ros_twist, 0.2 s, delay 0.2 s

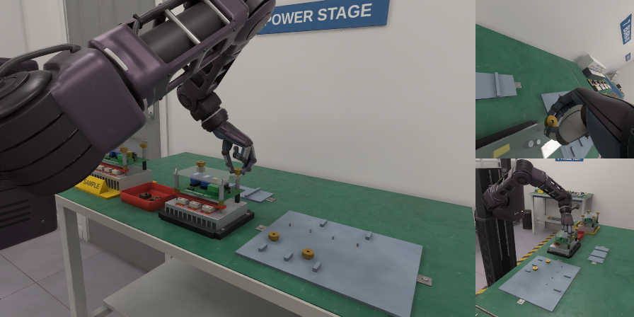R 520 -77 124, 0 -1 -100, 60 -80 1, 14, tips 12 27 104, 20 53 105, 5 53 105, -8 35 47, -18 35 43. Base. Camera -59 -476 324, 80 55 -24, 57 -82 2

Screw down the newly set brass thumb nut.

twist: {linear: {x: 0.000, y: -0.005, z: 0.002}, angular: {x: 0.00, y: -0.01, z: 1.88}}
gripper: {position: 0.023}
thumb: {thumb_x: 0.002, thumb_y: -0.019, thumb_z: 0.002}
index: {index_x: 0.002, index_y: 0.021, index_z: 0.001}
middle: {middle_x: 0.000, middle_y: 0.019, middle_z: 0.003}
ring: {ring_x: 0.000, ring_y: 0.000, ring_z: 0.000}
little: {little_x: 0.000, little_y: 0.000, little_z: 0.000}
cmd_vel: {linear: {x: 0.000, y: 0.000}, angular: {z: 0.00}}
